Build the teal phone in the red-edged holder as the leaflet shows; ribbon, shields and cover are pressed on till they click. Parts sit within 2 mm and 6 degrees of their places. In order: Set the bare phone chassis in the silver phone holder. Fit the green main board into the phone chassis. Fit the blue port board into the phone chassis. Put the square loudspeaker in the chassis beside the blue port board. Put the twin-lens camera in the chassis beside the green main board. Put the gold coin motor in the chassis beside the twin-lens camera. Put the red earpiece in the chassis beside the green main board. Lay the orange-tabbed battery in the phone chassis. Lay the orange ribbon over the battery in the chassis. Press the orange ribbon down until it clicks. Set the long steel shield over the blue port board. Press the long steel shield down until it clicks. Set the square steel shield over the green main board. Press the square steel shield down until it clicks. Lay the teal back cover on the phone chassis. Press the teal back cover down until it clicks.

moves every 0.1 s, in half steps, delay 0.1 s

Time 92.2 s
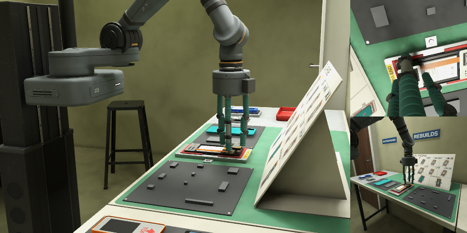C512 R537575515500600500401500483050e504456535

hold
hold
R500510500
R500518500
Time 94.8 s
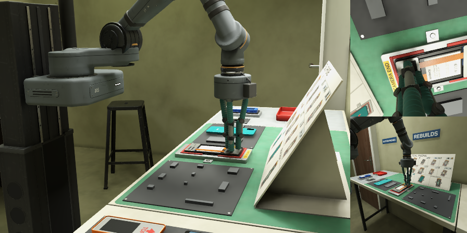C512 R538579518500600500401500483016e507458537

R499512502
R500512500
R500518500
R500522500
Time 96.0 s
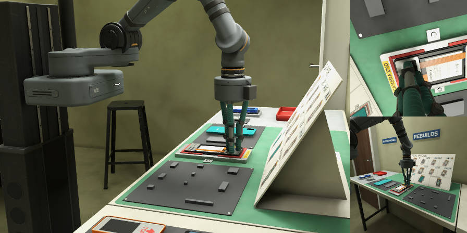C512 R538580519500600500401500483015e507459536

hold
R500490500
R499476502500500500540
R502472509500500500540
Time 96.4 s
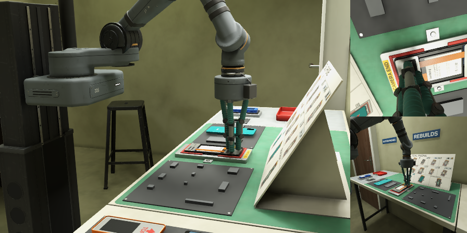C512 R538577519500600500401500483016e506457537

R503476524500500500540
R507486552500498500540
R512496579500498500540
R515500598500500500540
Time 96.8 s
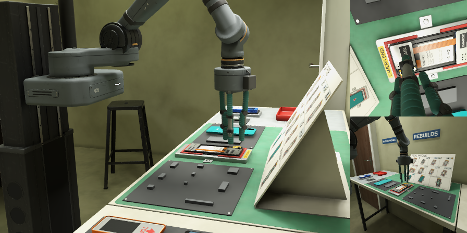C512 R540574529500600500402500482047e505454545

R516500607500502500540
R516500609500500500540
R516500607500500500540
R516500607502500501540
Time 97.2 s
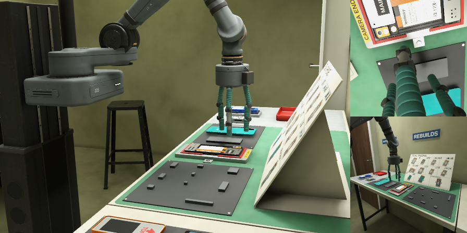C512 R543574553500600499401500483083e507454562

R516500607e499510573
R515500605
R514502600
R514510579
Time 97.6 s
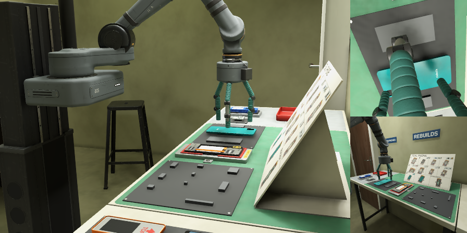C512 R546574577500600500401500483114e507456577

R509518555
R504518528501500498500
R502514509
R500508500
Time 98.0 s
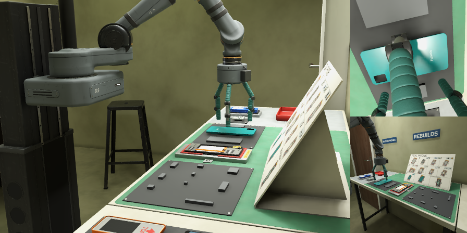C512 R547577584500600499401500483114e508459583

hold
hold
hold
R500514500
R500526500
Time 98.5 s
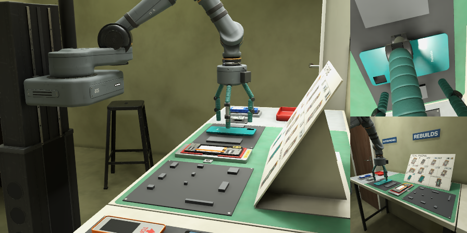C512 R547578584500600500401500483114e509460582

R502524501
R502516501501500502500
R500510500
R500506500500500500500
